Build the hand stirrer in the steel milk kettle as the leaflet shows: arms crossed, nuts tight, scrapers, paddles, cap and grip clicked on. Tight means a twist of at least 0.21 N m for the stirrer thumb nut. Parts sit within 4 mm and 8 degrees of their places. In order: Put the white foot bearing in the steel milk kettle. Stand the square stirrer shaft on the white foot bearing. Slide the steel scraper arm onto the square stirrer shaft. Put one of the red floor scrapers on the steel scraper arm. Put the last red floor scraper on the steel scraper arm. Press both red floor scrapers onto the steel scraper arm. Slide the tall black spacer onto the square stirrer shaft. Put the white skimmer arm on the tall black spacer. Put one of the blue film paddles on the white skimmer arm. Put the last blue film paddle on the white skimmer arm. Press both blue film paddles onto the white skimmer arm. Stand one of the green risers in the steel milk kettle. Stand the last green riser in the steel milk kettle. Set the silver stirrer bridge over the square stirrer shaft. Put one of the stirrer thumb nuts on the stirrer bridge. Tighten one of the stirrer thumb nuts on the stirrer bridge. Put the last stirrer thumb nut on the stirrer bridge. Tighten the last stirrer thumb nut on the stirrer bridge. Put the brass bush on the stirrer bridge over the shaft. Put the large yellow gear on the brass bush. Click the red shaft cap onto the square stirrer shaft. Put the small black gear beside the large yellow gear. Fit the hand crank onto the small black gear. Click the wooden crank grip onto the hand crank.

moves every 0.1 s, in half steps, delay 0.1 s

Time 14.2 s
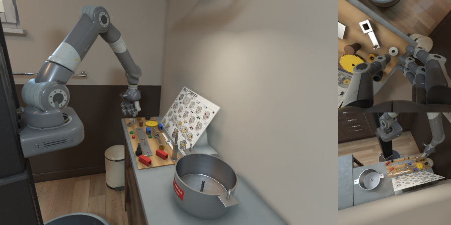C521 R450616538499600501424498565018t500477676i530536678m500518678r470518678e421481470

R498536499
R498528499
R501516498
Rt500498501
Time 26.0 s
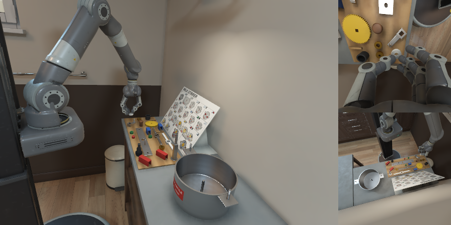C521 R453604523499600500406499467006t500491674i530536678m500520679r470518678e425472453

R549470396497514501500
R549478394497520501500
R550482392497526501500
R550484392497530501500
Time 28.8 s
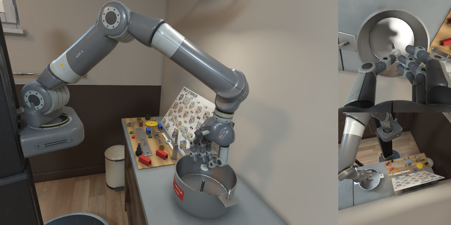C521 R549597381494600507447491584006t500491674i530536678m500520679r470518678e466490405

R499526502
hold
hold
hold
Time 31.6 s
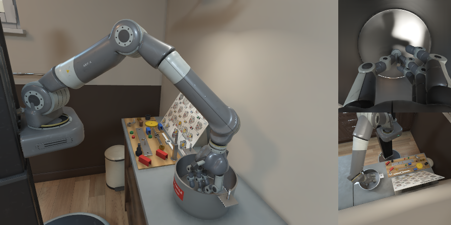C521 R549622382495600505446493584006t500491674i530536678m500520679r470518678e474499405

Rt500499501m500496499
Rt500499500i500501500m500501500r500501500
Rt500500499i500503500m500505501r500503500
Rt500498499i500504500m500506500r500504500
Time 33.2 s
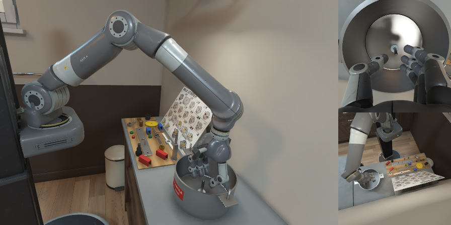C521 R549604383496600505449493586034t500471676i530530678m500528678r470527678e468491407

R482418530497548501500
R476438541497562501500
R476454549498570499500
R472462554498572499500
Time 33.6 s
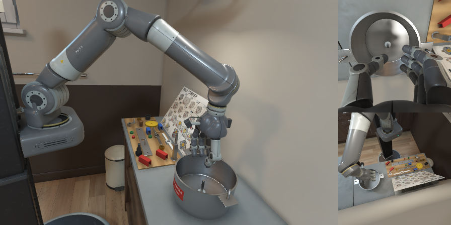C521 R544589391499600505492495600034t500470676i530528678m500528678r470528678e458481415

R467470557497570501500
R466478558497570501500
R468484561497570501500
R467486563497572501500e463484549
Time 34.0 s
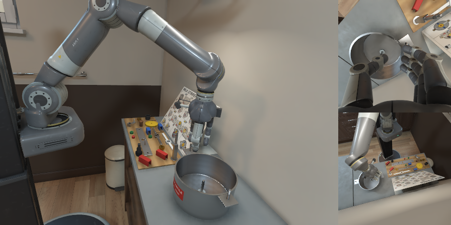C521 R537584404501600503544497590034t500470676i530528678m500528678r470528678e449475425

R467488563497572503500e463488549
R466490565497570503500e465488543
R464490564499570502500e464488539
R462492565499566502500
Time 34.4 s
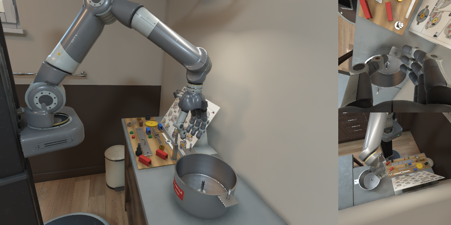C521 R530582418501600501585498553034t500470676i530528678m500528678r470528678e441472435

R461494569499546504500
R463500568499526502500
R474512548499512502500
R488522525
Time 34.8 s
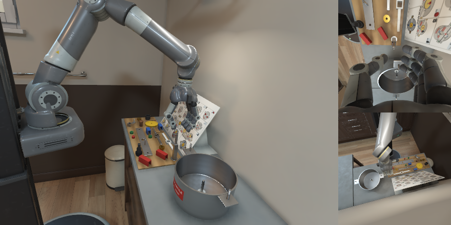C521 R522582432500600500595500531034t500470676i530528678m500528678r470528678e434470440

R497518510
hold
hold
hold
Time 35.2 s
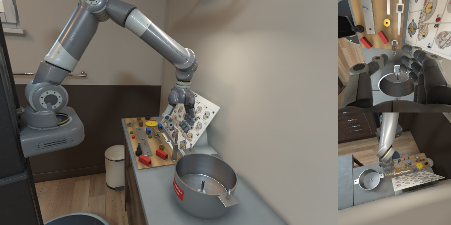C521 R522584433500600500595500531034t500470676i530528678m500528678r470528678e434471440

R500520500500496500500
R500540500500494500500
R500552500500496500500
R500554500
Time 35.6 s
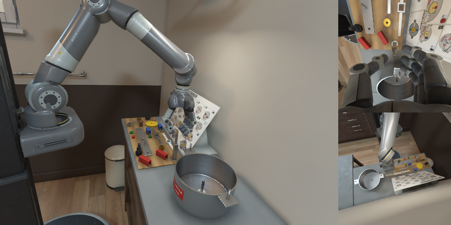C521 R522592433499600500594501534034t500470676i530528678m500528678r470528678e437473442

R500554500
R500552500501500498500
R498550499
R500544500
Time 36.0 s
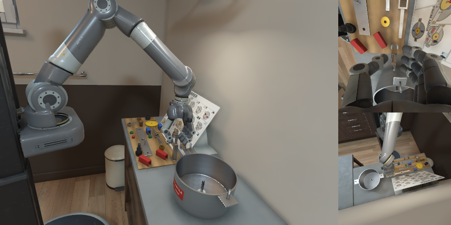C521 R522602433500600500594500534034t500470676i530528678m500528678r470528678e441476444

R500536500
R500526500
R498514499
hold
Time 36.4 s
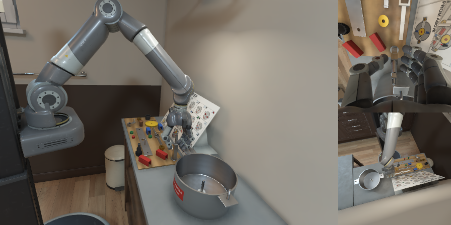C521 R522609433500600500594500534034t500470676i530528678m500528678r470528678e445479445

hold
hold
Rt500508500i500492500m500492500r500492500
Rt500512500i500488500m500489500r500488500
Rt500511500i500488500m500489500r500489500
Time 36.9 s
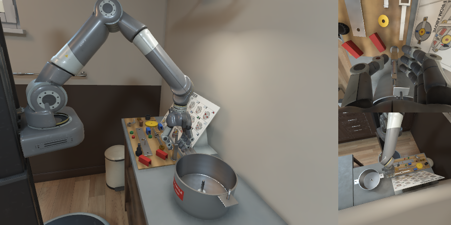C521 R522609433500600500594500534023t500476676i530522678m500522678r470522678e445479445

Rt500505498i500498499m500498499r500498499
Rt500510496i500496498m500496498r500496498
Rt500515493i500494497m500492497r500494497
Rt500516494i500493498m500490497r500493498
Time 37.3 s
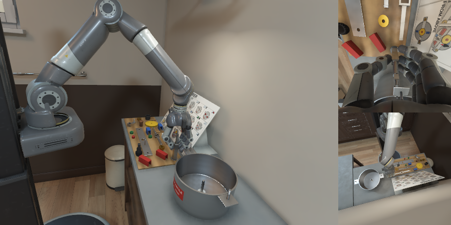C521 R522609433500600500594500534013t500483674i530515676m500520678r470515676e445479445

Ri500494498m500488496r500494498
Ri500496499m500486496r500496499
Rm500485495
hold
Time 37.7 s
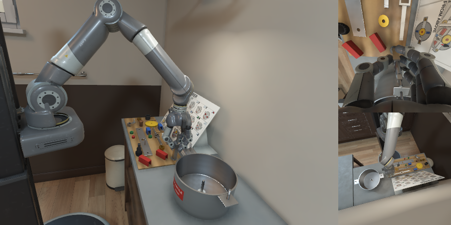C521 R522609433500600500594500534012t500485674i530509675m500521678r470509675e445479445

R502488501t500511495e494500504
R502470501t500510496m500486496e485492501
R500448500i500501501r500500501e477482493
R499432497t500509497r500501501
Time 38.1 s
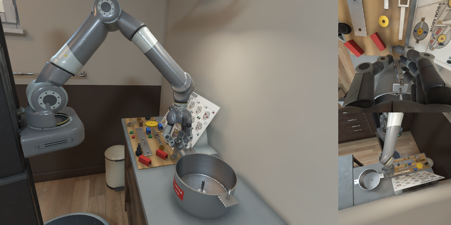C521 R522603433500600500594500534012t500485674i530509675m500521679r470509675e442477445

R499418489500510500500
R500406475500526500500t500507497
R497412451500540500500t500506498m500488496
R496434421500550500500t500505499i500501501r500501501
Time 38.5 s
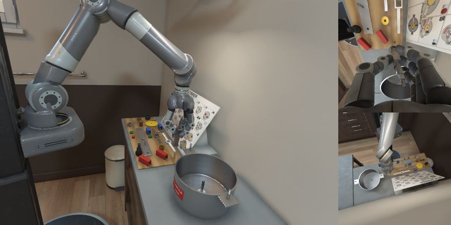C521 R522584427501600500599499517013t500485675i530509676m500521679r470509675e434470439

R503460400500556500500t500504499r500502501
R511482390500558500500i500501501
R526496393500558500500t500504499m500490497
R547498400498558499500t500503499i500502500m500491497r500502501e565536506
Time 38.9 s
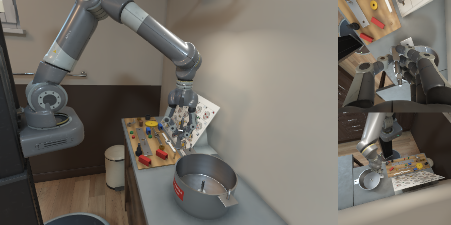C521 R524579404502600500596498473013t500484676i530511677m500520679r470511676e437471436

R569498411499556497500t500502499e579550509
R581502425499552497500t500502499i500502501m500492498r500502501e586558501
R579514437499540497500
R566534452499522497500m500492497
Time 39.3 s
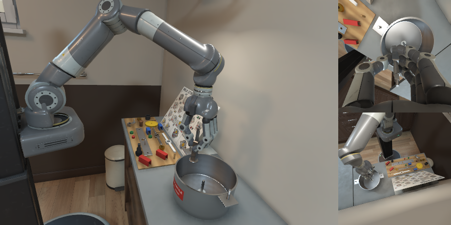C521 R540580387502600499579498439014t500482676i530513677m500519679r470512677e456483435

R544544468499510497500m500493498
R519544487
R504532499
hold
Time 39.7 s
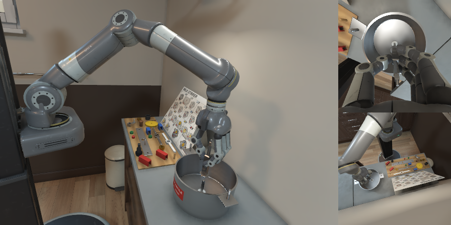C521 R546590382502600498576497435014t500482676i530513678m500519679r470513677e464490433

R499500502t500503499m500494498r500501500
Ri500501500
hold
R500506500498500499500
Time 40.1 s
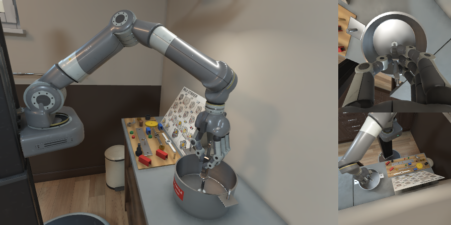C521 R546590383503600498576497436014t500482676i530514678m500519679r470513677e464490433

R502518501497500501500m500493497
R502524501497500501500
R503522499t500504499i500499500m500492497
R500520500r500499500
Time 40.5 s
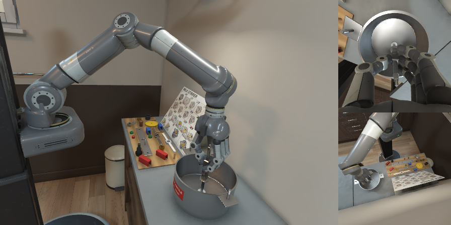C521 R546594383502600497576496436014t500482676i530514678m500519679r470514677e465492434

R498518499
R500512500
Rm500493498
Rt500504499m500494498r500501500
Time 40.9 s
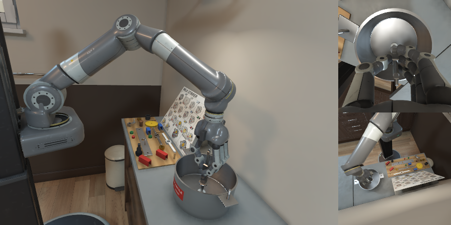C521 R546597383502600497576496436014t500482676i530513678m500519679r470513677e466493434

Rt500503499i500501500
Rm500495498
R500508500
R498524499
R498534499m500494498
R500534500
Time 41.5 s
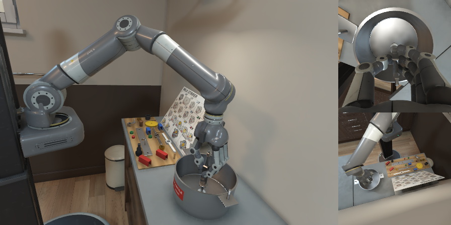C521 R546601382502600497576496436014t500482677i530514678m500519679r470514677e468495434

R499530502
R499524502
R500514500
hold
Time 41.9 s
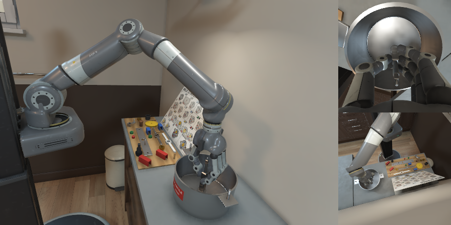C521 R546607383502600497576496436014t500482677i530514678m500519679r470514677e470497434

hold
hold
R500500500t500502499m500495499
Rt500501500m500498500
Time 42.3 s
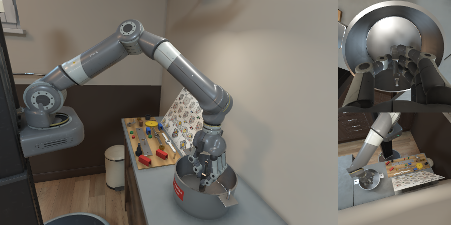C521 R546607383502600497576496436014t500482676i530514678m500519679r470514677e470497434

Rt500499500i500501500m500501500r500501500
Rt500498500i500503500m500502500r500503500
Rt500496500i500504500m500503499r500504500
Rt500495500i500505500m500504500r500505500
Rt500492499i500509500m500506499r500509500
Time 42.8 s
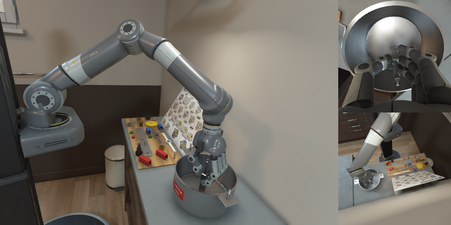C521 R546607383502600497576496436020t500479677i530517678m500522679r470517677e470497434

Rm500504499
Rm500502499
Rt500498500r500503501
hold
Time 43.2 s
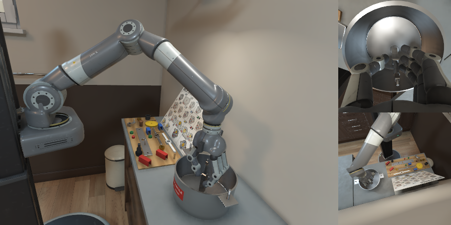C521 R546607383502600497576496436031t500472676i530525678m500526678r470525678e470497434

hold
R500478500t500491500i500509500m500508500r500509500
R500454500t500483500i500518500m500517500r500517500
R498432499t500476500i500524500m500524500r500524500e480476504
R499418504t500473500i500527500m500526500r500526500e475472505
